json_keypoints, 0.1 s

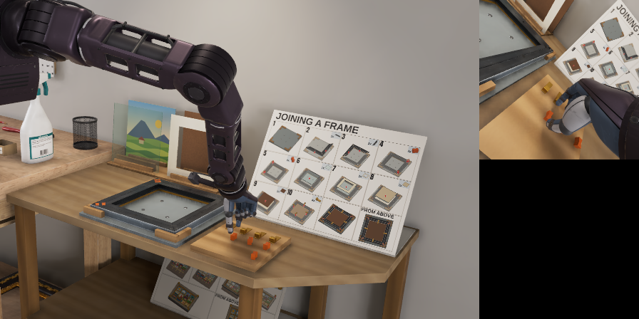R 391 -397 42, 0 0 -100, 100 10 0, 18, tips 13 19 104, 13 61 106, 6 36 62, -8 34 56, -18 33 50. Base. Camera -679 -1005 585, 83 47 -29, 51 -86 6
{"arm": {"points": [391.8, -396.8, 162.3, 372.6, -398.7, 42.4, 410.0, -394.9, 42.2], "thumb": [13.0, 18.5, 104.3], "index": [13.1, 61.0, 105.8], "middle": [5.5, 36.4, 62.1], "ring": [-7.9, 33.9, 55.7], "little": [-17.5, 33.2, 49.7]}, "base": [0.0, 0.0, 0.000]}

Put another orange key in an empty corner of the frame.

{"arm": {"points": [391.9, -397.9, 156.6, 375.0, -399.3, 36.7, 407.7, -396.3, 36.5], "thumb": [13.0, 22.5, 104.2], "index": [13.1, 55.0, 104.7], "middle": [5.5, 36.4, 62.2], "ring": [-7.9, 34.0, 55.1], "little": [-18.2, 33.2, 48.9]}, "base": [0.0, 0.1, 0.000]}
